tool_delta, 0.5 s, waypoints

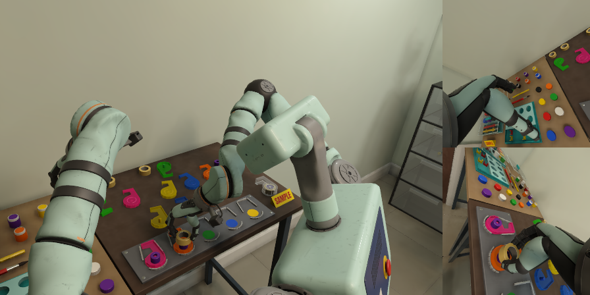R -60 636 669, 0 100 0, -97 0 23, 33, tips 13 14 104, 18 60 105, 4 61 105. L -256 435 560, 0 100 0, 88 0 -47, 81, tips 13 10 103, 18 -89 104, 3 -90 105. Base. Camera 689, 3 49 87, 100 -6 0

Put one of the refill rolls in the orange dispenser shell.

R499502516500500500485t501509499i500494499m500496499 L501500500500500500500 B500500500
